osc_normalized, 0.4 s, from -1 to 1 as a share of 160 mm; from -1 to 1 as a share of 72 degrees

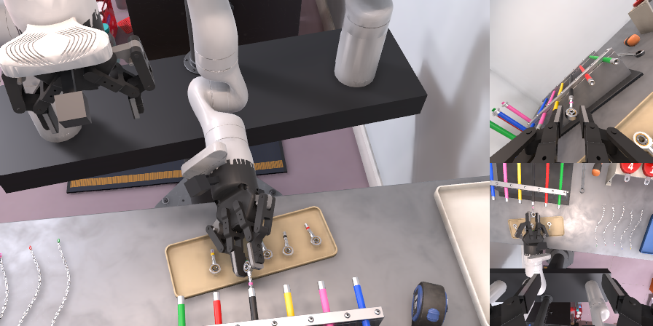R 421 -185 1155, 0 0 -100, 0 -100 0, 85. L 515 -31 896, 100 -7 -6, -9 -70 -71, 25. Camera 836 -104 1609, -56 13 -82, 23 97 -1

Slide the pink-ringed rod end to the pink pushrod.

[0.000, 0.000, 0.000, 0.000, 0.000, 0.000, -1.00, 0.000, 0.000, 0.000, 0.004, 0.001, -0.001, 0.79]
